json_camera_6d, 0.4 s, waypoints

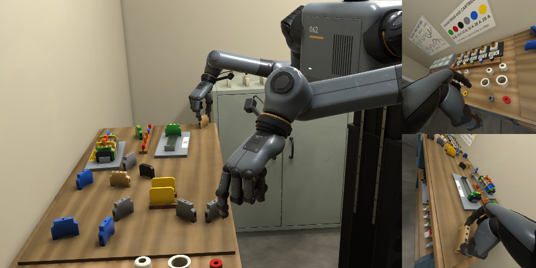R 6 -77 1708, 5 94 33, -72 26 -65, 23, tips 15 17 123, 26 71 125, 6 44 69, -13 40 61. L 80 127 765, 5 94 33, 73 -26 63, 48, tips 17 -2 124, 27 -90 126, 6 -44 75, -13 -40 66. Base. Camera 546, -5 -94 -33
{"right": {"position": [0.006, -0.077, 1.708], "rotation": [0.696, 0.206, -0.688, -0.716, 0.265, -0.646], "gripper": 0.023, "thumb": [0.015, 0.017, 0.123], "index": [0.026, 0.071, 0.125], "middle": [0.006, 0.044, 0.069], "ring": [-0.013, 0.040, 0.061]}, "left": {"position": [0.080, 0.127, 0.765], "rotation": [-0.682, -0.210, 0.700, 0.730, -0.258, 0.633], "gripper": 0.048, "thumb": [0.017, -0.002, 0.124], "index": [0.027, -0.090, 0.126], "middle": [0.006, -0.044, 0.075], "ring": [-0.013, -0.040, 0.066]}, "base": [0.000, 0.000, 0.000]}

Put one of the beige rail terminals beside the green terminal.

{"right": {"position": [-0.002, -0.112, 1.685], "rotation": [0.700, 0.212, -0.682, -0.713, 0.261, -0.650], "gripper": 0.009, "thumb": [0.019, 0.038, 0.120], "index": [0.024, 0.051, 0.120], "middle": [0.006, 0.044, 0.066], "ring": [-0.013, 0.041, 0.058]}, "left": {"position": [0.080, 0.127, 0.765], "rotation": [-0.678, -0.215, 0.702, 0.733, -0.259, 0.629], "gripper": 0.048, "thumb": [0.016, -0.003, 0.124], "index": [0.028, -0.091, 0.126], "middle": [0.006, -0.044, 0.075], "ring": [-0.013, -0.040, 0.067]}, "base": [0.000, 0.000, 0.000]}
